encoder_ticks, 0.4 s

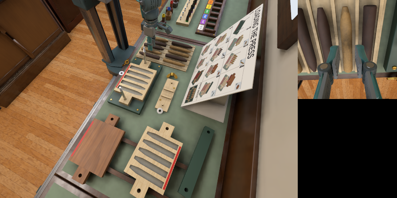R joints 23 85 4 94 0 -85 -36, 560 -220 57, 0 0 -100, 22 -98 0, 23. Torso joints 641. Base. Camera 918 -696 580, -30 34 -89, 81 59 -4
2313,3017,4,94,2046,1076,1640,23,641,0,0,2048

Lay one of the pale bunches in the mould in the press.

2313,2991,5,95,2046,1103,1641,23,641,0,0,2048
